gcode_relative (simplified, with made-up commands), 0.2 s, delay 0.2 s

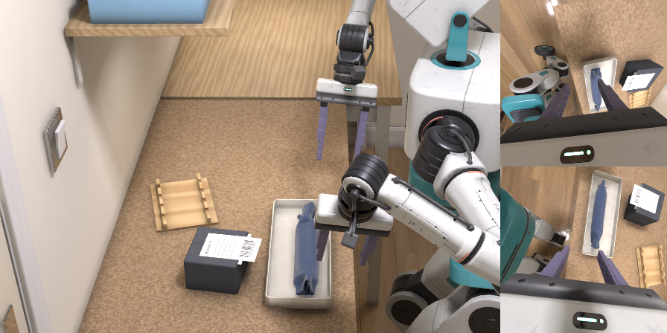R 292 81 149, 1 39 -92, 95 27 12, 70. L 195 416 150, 21 -33 -92, 95 27 13, 70. Base. Camera -98 1606 1133, 31 -78 -54, -94 -34 -4

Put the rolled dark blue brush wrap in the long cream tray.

M2
